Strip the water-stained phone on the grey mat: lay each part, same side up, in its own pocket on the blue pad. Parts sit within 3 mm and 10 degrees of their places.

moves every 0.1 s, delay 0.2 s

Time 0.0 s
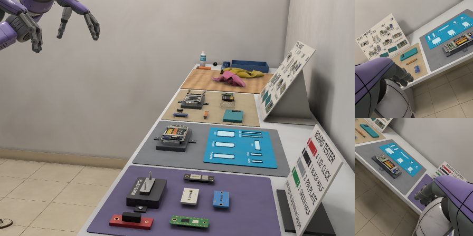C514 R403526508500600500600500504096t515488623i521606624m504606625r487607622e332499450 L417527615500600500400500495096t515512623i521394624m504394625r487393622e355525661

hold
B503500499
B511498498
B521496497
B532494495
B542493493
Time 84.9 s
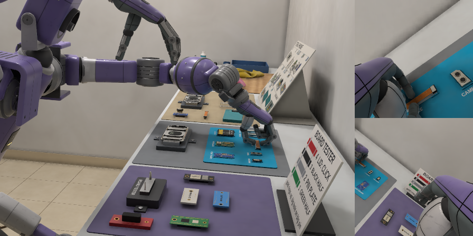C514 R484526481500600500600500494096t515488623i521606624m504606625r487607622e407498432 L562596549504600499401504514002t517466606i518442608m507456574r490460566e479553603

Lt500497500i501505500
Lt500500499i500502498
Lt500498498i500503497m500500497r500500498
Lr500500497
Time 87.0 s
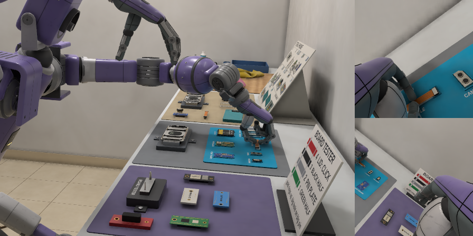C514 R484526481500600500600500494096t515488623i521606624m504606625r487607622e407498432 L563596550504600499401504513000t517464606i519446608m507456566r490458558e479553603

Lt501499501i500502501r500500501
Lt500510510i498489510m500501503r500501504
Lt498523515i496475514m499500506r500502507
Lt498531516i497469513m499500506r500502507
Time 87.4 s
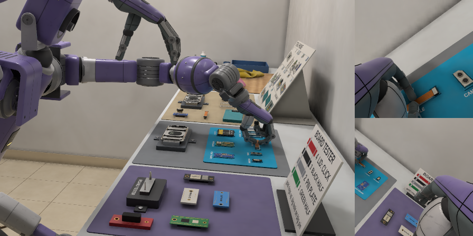C514 R484526481500600500600500494096t515488623i521606624m504606625r487607622e407498432 L563596550504600499401504513000t517464608i519445611m507456567r490458559e480553603

Lt498528510i497469508m500500505
Lt498530505i498471503m500500503r500500502
Lt498532502i499487500
Lt498533500i500499500
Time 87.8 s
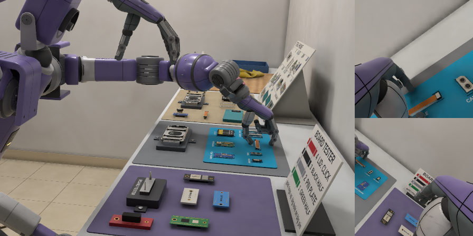C514 R484526481500600500600500494096t515488623i521606624m504606625r487607622e407498432 L563593549504600499401505513030t516478621i515410624m506456573r490460566e480552602

Lt497532498i500507500
L498516502t497529497
Lt499524496
Lt501516497
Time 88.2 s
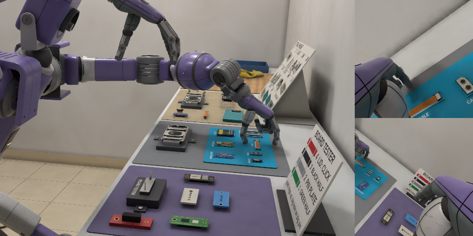C514 R484526481500600500600500494096t515488623i521606624m504606625r487607622e407499431 L563592549503600499401503513051t513499623i515410624m506456574r490460566e480551602

L499511502t503506498
L499507501t503499500
L499500501t504492501
L498493502t504488502i501501501
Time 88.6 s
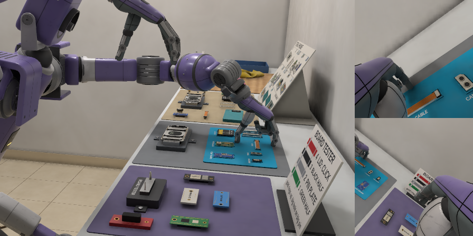C514 R484526481500600500600500494096t515488623i521606624m504606625r487607622e407499432 L563593550502600500401502513065t512513620i515410624m506456574r490460566e480552602

L493483504t502490501
L485473508t499491502e495485519
L476468513500500500500t498493502
L467469517
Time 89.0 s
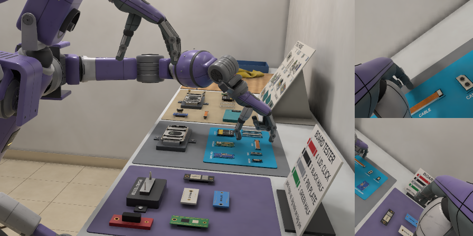C514 R484526481500600500600500494096t515488623i521606624m504606625r487607622e407499432 L559587551504600500401504513053t516501621i515411625m506456574r490460566e478549606

L462471519
L459472521500500501500
L458475521500500502500e481486532
L458477522t501500500
